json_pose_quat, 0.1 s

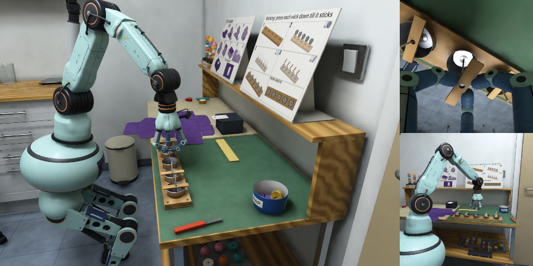R 326 -309 88, 0 0 -100, 0 -100 0, 17, tips 0 -20 132, 12 9 131, -12 9 131. Base. Camera 255 -1170 503, 19 91 -38, 98 -21 -1
{"arm": {"position": [0.326, -0.309, 0.088], "rotation": [0.002, -1.000, 0.002, 0.000], "gripper": 0.017, "thumb": [0.000, -0.020, 0.132], "index": [0.012, 0.009, 0.131], "middle": [-0.012, 0.009, 0.131]}, "base": [0.000, 0.000, 0.000]}

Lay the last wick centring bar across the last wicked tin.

{"arm": {"position": [0.327, -0.307, 0.080], "rotation": [0.002, -1.000, 0.004, 0.000], "gripper": 0.002, "thumb": [0.000, -0.017, 0.130], "index": [0.011, 0.007, 0.130], "middle": [-0.011, 0.006, 0.130]}}
